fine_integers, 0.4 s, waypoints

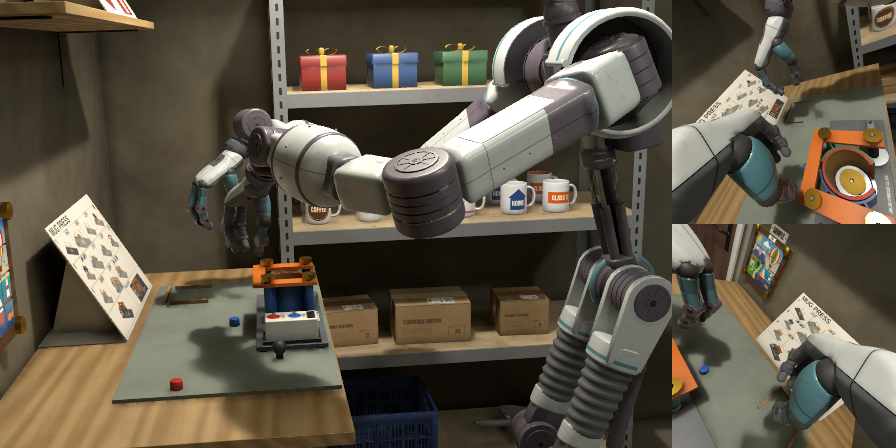R 800 -287 218, 0 0 -100, 90 43 0, 34, tips 21 31 153, 34 85 155, 9 85 155. L 718 -54 207, 0 1 -100, -67 74 1, 39, tips 21 -28 153, 34 -87 155, 9 -88 155. Base. Camera 656 1652 623, -7 -97 -22, -100 8 -3
80041,-28705,21784,16693,26575,-51,3365,2104,3106,15326,3354,8512,15480,891,8510,15459,71793,-5428,20694,-11255,29245,133,3875,2122,-2841,15343,3381,-8731,15498,901,-8780,15467,0,0,0

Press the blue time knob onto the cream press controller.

80056,-28708,21812,16693,26582,-35,3378,2118,3113,15329,3351,8506,15482,864,8516,15509,75084,-8965,15734,-6229,30702,-18,3414,2177,-3148,15274,3330,-8388,15452,900,-8391,15431,-4,-3,-1
